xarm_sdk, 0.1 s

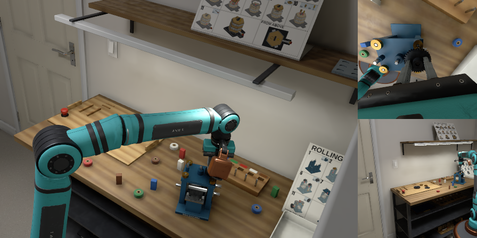R 641 -265 187, 0 0 -100, 65 -76 0, 32. Base. Camera -253 -735 1014, 68 51 -53, 64 -77 9
arm.set_servo_cartesian([641.2, -265.2, 186.6, 180.0, 0.0, 40.8])
arm.set_gripper_position(247)
base.move(0.0, 0.0, 0.0)

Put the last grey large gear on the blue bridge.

arm.set_servo_cartesian([641.6, -265.6, 200.1, 180.1, 0.0, 40.8])
arm.set_gripper_position(293)
base.move(0.0, -0.1, 0.0)
